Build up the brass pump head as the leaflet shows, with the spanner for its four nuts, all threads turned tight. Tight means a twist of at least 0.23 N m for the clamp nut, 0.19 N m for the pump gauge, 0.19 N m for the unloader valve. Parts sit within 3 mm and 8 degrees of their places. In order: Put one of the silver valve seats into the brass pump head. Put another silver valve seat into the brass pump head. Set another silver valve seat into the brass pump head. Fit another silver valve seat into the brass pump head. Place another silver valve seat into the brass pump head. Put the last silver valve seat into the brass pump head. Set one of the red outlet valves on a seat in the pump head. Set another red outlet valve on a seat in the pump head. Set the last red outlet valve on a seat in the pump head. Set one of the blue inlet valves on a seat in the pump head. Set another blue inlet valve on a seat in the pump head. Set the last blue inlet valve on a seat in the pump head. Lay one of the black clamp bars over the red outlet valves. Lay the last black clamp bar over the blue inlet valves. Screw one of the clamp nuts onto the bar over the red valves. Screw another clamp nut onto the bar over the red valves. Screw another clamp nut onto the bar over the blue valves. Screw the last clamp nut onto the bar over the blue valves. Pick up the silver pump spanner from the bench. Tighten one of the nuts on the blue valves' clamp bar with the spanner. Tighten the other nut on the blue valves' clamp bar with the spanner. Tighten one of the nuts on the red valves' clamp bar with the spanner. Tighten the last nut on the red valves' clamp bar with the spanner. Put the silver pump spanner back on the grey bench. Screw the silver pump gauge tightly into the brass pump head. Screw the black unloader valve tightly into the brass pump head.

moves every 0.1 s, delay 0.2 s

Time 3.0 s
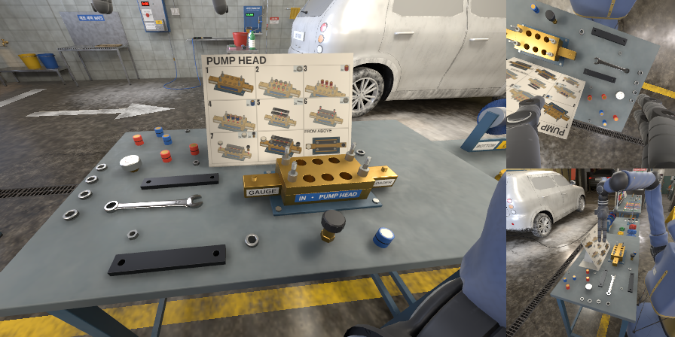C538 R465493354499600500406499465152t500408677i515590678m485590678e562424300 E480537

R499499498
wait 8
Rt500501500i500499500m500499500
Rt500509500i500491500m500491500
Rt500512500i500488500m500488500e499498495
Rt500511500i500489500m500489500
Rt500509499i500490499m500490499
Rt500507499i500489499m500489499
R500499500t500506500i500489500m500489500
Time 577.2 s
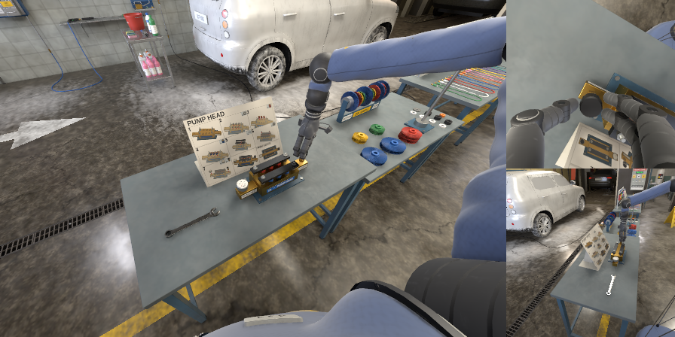C547 R558647417500600500450500413041t500468676i515531678m485531678e639523356 E485546

R498498499501450500500e496493501
R499499499500450500500
R499498499500450499500
R499499498500450499500e495492501
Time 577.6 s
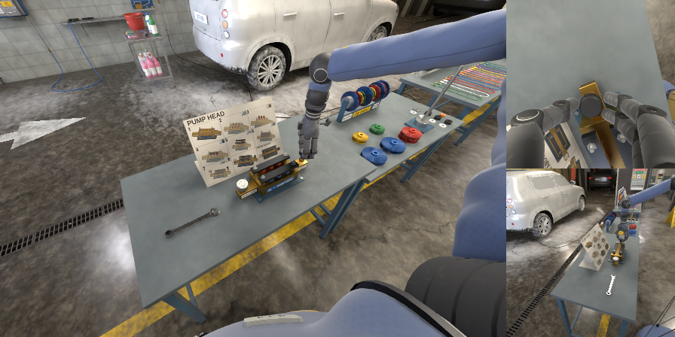C547 R557646418500600500519500402041t500468676i515531678m485531678e637519356 E485546

R498498498500450500500
R498498499500451500500e495491501
R499498498500450500500
R499498498500449500500e496491500
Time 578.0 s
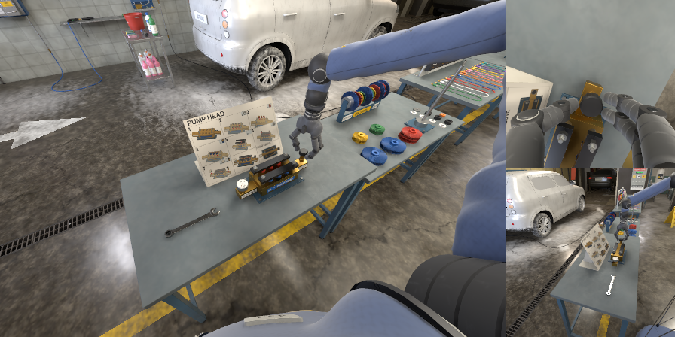C547 R557646417500600500579500439041t500468676i515531678m485531678e635514356 E485546

R499498498500449500500
R499498498500448500500e494490500
R499499497500448500500
R500498498500451500500t500504500i500494500m500495500e498499501
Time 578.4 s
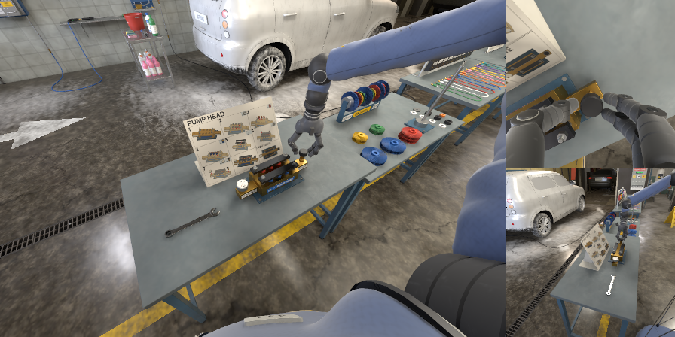C547 R557646417500600500600500507041t500468676i515531678m485531678e633510356 E485546

R499498498500457500500e508515501
R500499498500468500500t500504500e511523501
R500499498500484500500t500504500i500499499m500501500
Rt500504500i500500499m500501500
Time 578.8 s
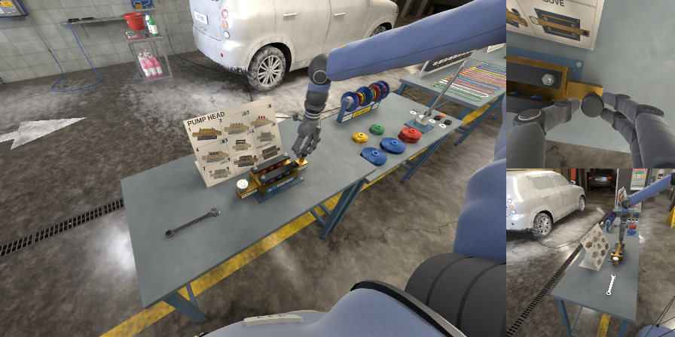C547 R557647417500600500574500567034t500471676i515527678m485527678e633510356 E485546

Rt500499500i500499499m500500501
R499498499500507500500t500502499i500495499m500496499e504512501
R499498500500520500500t500505498i500493498m500494498e509523501
R500499499500534500500t500506498i500493499m500493498
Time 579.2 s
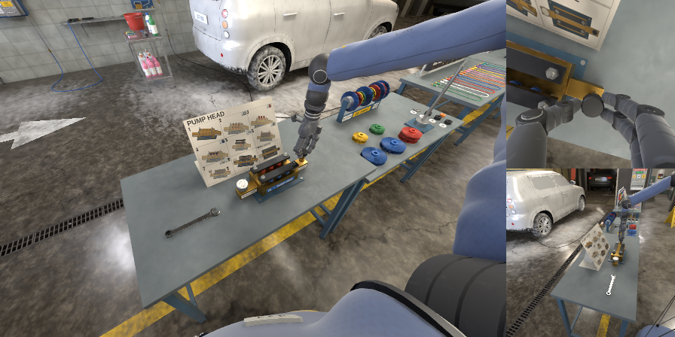C547 R557646417500600500569500573033t500473676i515528678m485528678e635513356 E485546

R500499499500543500500t500507498i500493498m500493498
R499499499500548500500t500508498i500493498m500492498
R499499499500550500500t500510497i500492498m500492498e503510501
R500499499500551499500t500511497i500491498m500491498
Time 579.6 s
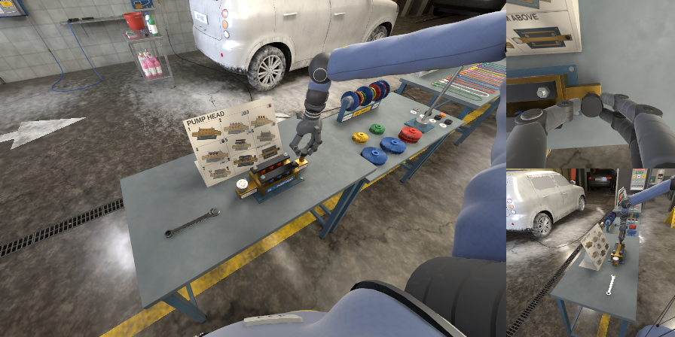C547 R557646417500600500595500531029t500474676i515525678m485526678e638520356 E485546

R500498499500551499500t500512496i500490497m500490497
R500499499501550500500e503509500
R500499498501549500500t500513496i500489497m500490497
R500498498500548500500e501502500
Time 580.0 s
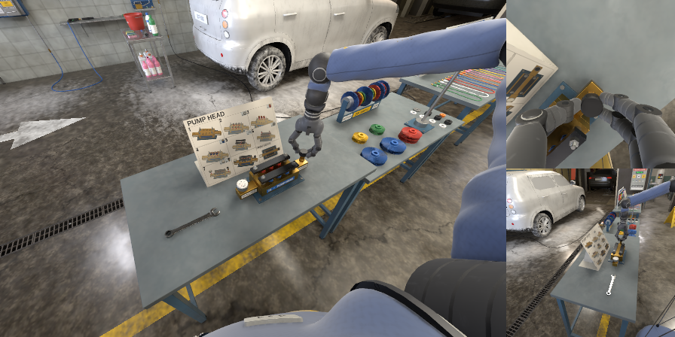C547 R557647417500600500592500460028t500474676i515524678m485525678e639524356 E485546

R500499498500547500500
R500499498500547500500e500504501
R500499498500549500500
R500499498500550500500
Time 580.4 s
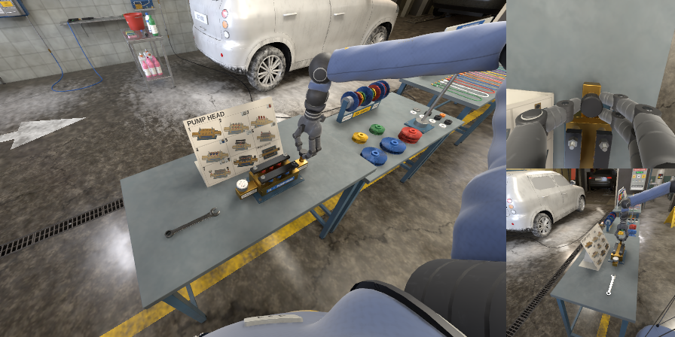C547 R558647417500600501545500411028t500474676i515524678m485524678e640525356 E485546

R500499498500550500500e502507500
R500499498500550500500
R500498498500550500500
R500499498500550500500e503509500
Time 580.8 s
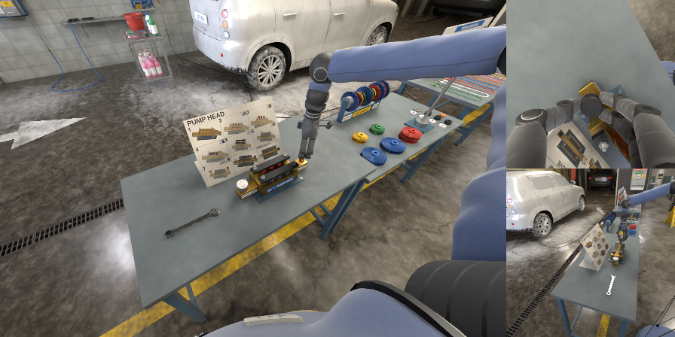C547 R558647417500600500476500403028t500474676i515524678m485524678e641527356 E485546

R500499497500550500500
R499498497500550500500
R499499497500550500500e502507500
R499499497500550500500
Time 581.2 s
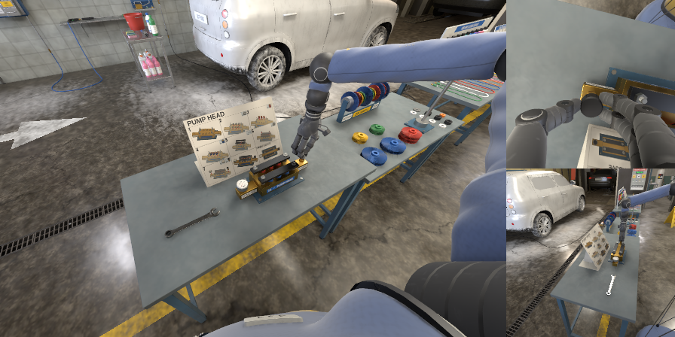C547 R558647417500600500418500443028t500474676i515524678m485524678e642530356 E485546

R499498497500550500500
R499498497500550501500e503509499
R499499497500550501500
R499499497500550500500e501505500
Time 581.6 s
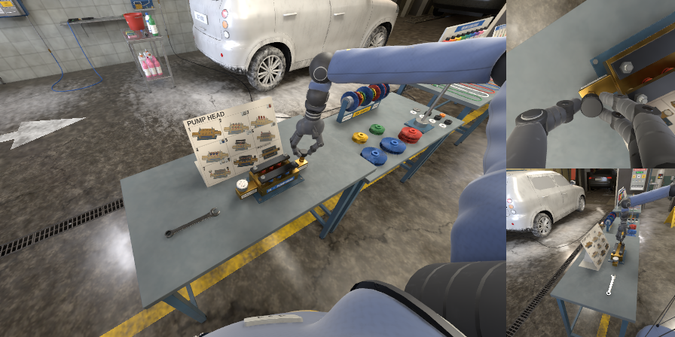C547 R558647417500600500401500511028t500474676i515524678m485525678e642533356 E485546

R498498498500550500500
R498498498500550500500
R498499498500550500500e502507500
R498499498501550500500
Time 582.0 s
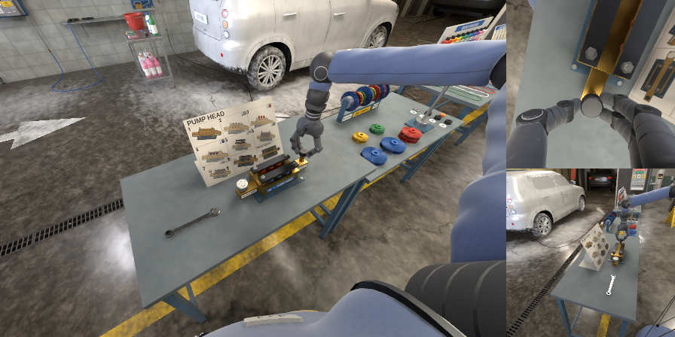C547 R558647417500600500432500574028t500474676i515524678m485525678e643535356 E485546

R498498498501547500500e498498501
R498499498500542500500e496485501
R498499499500531500500t500507498i500494499m500494499e494478501
R499498499500516500500t500501500i500499500m500499500
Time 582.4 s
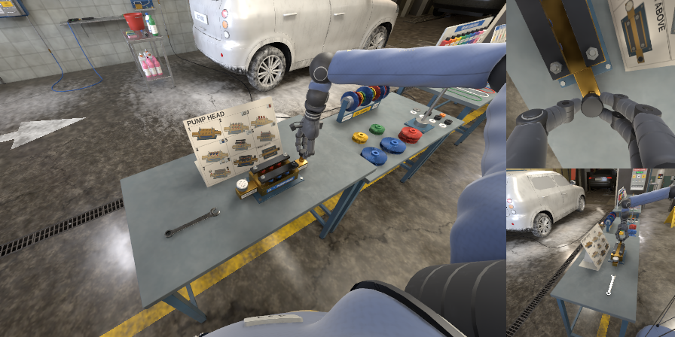C547 R557647417500600500495500600028t500475676i515524678m485525678e643536356 E485546

Rt500498500i500501500m500501500
Rt500497500i500502500m500502500
Rt500496500i500503500m500503500
Ri500504500m500504500
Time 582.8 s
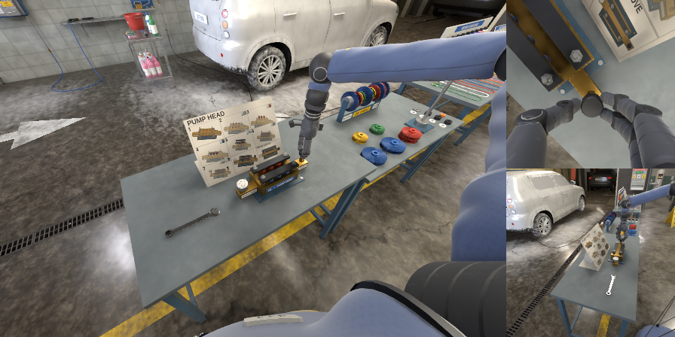C547 R558646417500600500516500599031t500473676i515526678m485527678e641530356 E485546

R499498498
Rt500498500i500503500
hold
hold
Rt500499500
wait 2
R499498499500486500500
R500498499500471500500
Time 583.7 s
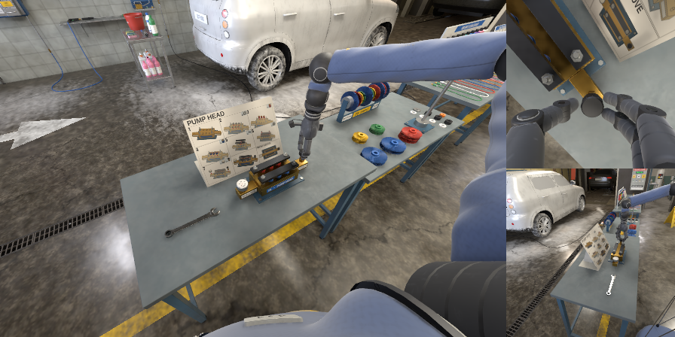C547 R558647416500600500516500599040t500468676i515531678m485531678e641530356 E485546

R500499499500459500500e499496500
R500499499500453500500
R500498499500450500500e498492500
R500498499500450500500
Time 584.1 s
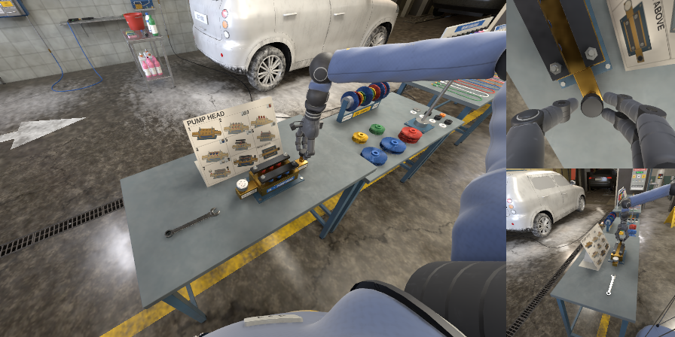C547 R558647417500600500481500598041t500468676i515531678m485531678e641529356 E485546

R500498499500450499500
R500499499500450499500e498496501
R499499500500450500500
R499498500500451500500e498493500
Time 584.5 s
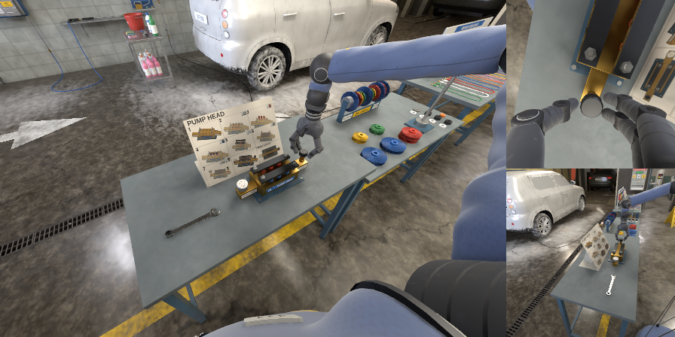C547 R558647417500600500421500561041t500468676i515531678m485531678e641527356 E485546

R499498500500451500500
R500498499500450500500e496493501
R500499499500450500500
R499498499500450500500e496493501
